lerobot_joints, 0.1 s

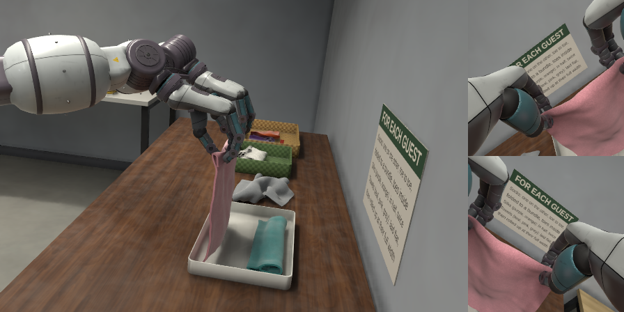R joints 138 14 -95 52 63 -55 46, 1099 -20 1086, 31 -2 -95, 95 5 31, 1, tips 22 47 152, 29 70 154, 6 68 154. L joints 126 23 -66 56 52 -60 27, 1104 157 1084, 31 -1 -95, -95 9 -31, 2, tips 22 -48 152, 30 -71 155, 6 -69 155. Torso joints 296. Base. Camera 1219 -923 1402, -10 94 -33, 99 14 9
{"right_j1.pos": 138.4, "right_j2.pos": 13.6, "right_j3.pos": -94.6, "right_j4.pos": 52.3, "right_j5.pos": 63.2, "right_j6.pos": -54.6, "right_j7.pos": 45.8, "right_grip.pos": 1, "right_thumb_x.pos": 21.8, "right_thumb_y.pos": 47.4, "right_thumb_z.pos": 152.0, "right_index_x.pos": 29.2, "right_index_y.pos": 69.5, "right_index_z.pos": 154.5, "right_middle_x.pos": 5.7, "right_middle_y.pos": 68.5, "right_middle_z.pos": 153.8, "left_j1.pos": 125.7, "left_j2.pos": 23.4, "left_j3.pos": -66.0, "left_j4.pos": 55.8, "left_j5.pos": 52.2, "left_j6.pos": -60.0, "left_j7.pos": 26.5, "left_grip.pos": 2, "left_thumb_x.pos": 22.4, "left_thumb_y.pos": -47.7, "left_thumb_z.pos": 152.2, "left_index_x.pos": 29.7, "left_index_y.pos": -70.8, "left_index_z.pos": 154.8, "left_middle_x.pos": 5.7, "left_middle_y.pos": -69.3, "left_middle_z.pos": 154.8, "t1.pos": 295.9, "forward.pos": 0.0, "left.pos": 0.0, "turn_left.pos": 0.0}

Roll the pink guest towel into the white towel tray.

{"right_j1.pos": 137.5, "right_j2.pos": 14.1, "right_j3.pos": -94.8, "right_j4.pos": 53.4, "right_j5.pos": 62.1, "right_j6.pos": -54.2, "right_j7.pos": 47.0, "right_grip.pos": 0, "right_thumb_x.pos": 22.2, "right_thumb_y.pos": 56.3, "right_thumb_z.pos": 149.0, "right_index_x.pos": 29.7, "right_index_y.pos": 61.9, "right_index_z.pos": 152.1, "right_middle_x.pos": 6.0, "right_middle_y.pos": 66.4, "right_middle_z.pos": 152.6, "left_j1.pos": 124.7, "left_j2.pos": 23.7, "left_j3.pos": -66.0, "left_j4.pos": 56.5, "left_j5.pos": 51.6, "left_j6.pos": -59.4, "left_j7.pos": 27.1, "left_grip.pos": 0, "left_thumb_x.pos": 22.5, "left_thumb_y.pos": -57.3, "left_thumb_z.pos": 149.3, "left_index_x.pos": 29.3, "left_index_y.pos": -61.6, "left_index_z.pos": 151.6, "left_middle_x.pos": 5.7, "left_middle_y.pos": -64.5, "left_middle_z.pos": 152.7, "t1.pos": 295.9, "forward.pos": 0.1, "left.pos": 0.0, "turn_left.pos": 0.0}
